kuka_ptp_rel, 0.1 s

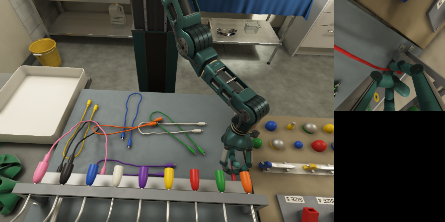R joints -38 36 46 1 -84 39, 542 299 906, 61 -1 -79, 79 0 61, 16, tips 0 30 106, 8 5 148, -9 5 148. Torso joints 824. Base. Camera 780 68 1526, -61 0 -79, -3 100 3

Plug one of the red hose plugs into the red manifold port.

PTP_REL {A1 0.00, A2 -0.03, A3 0.09, A4 -0.03, A5 -0.06, A6 0.01}
GRIP(15.6)
SET_index({index_x 8.2, index_y 4.9, index_z 5.9})
SET_middle({middle_x -7.9, middle_y 4.9, middle_z 5.4})
